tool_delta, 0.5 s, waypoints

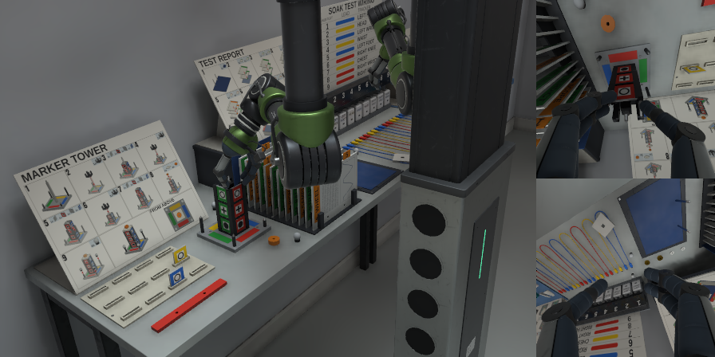R 330 452 1601, -15 95 27, -87 0 -49, 50, tips 0 -34 145, 12 33 146, -12 33 146. L -115 559 1189, -18 96 21, -81 -3 -58, 36, tips 0 28 145, 12 -20 145, -12 -29 147. Base. Camera 715, -3 43 90, 100 6 0

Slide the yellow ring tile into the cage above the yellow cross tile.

R500500500500500500499t500500500i500500500m500500500 L495501485500500500505t500501500i500492502m500501500 B500500500
